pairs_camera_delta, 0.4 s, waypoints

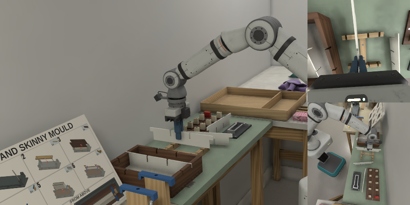R 97 126 1641, 9 96 27, 55 -27 79, 3. Camera 662, -8 -96 -27

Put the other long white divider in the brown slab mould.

position x=-24 y=-24 z=-42 rotation rx=+0.2 ry=+0.1 rz=+0.0 grip=-3
